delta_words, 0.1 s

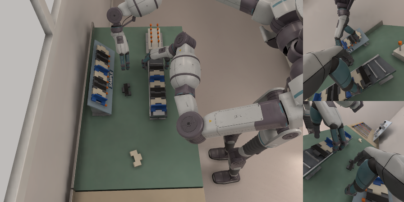R -139 1145 984, 1 100 1, 16 1 -99, 94, tips 21 0 153, 30 115 155, 6 115 155. L 38 1151 944, -10 99 0, 99 10 -3, 95, tips 21 0 153, 30 -115 155, 5 -115 154. Base. Camera 1282, 1 85 53, 100 -1 0

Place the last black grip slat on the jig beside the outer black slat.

R right 4 down 24 near 48 tipaway 0 open 1t500499500i500500500m500501500 L left 10 up 13 near 49 cw 7 tipright 1 open 1t500500500i500499500m500499500 B500500500
